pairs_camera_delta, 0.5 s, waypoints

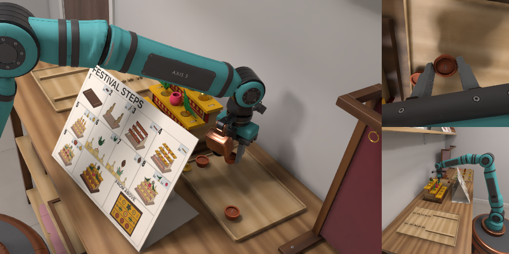R 115 79 1141, -10 81 58, 78 42 -46, 39. Base. Camera 1543, 10 -80 -59

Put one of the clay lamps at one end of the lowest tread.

position x=-55 y=-106 z=-39 rotation rx=+0.1 ry=+0.0 rz=-0.1 grip=-10 | base forward=+0 left=+0 turn_left=+0.0
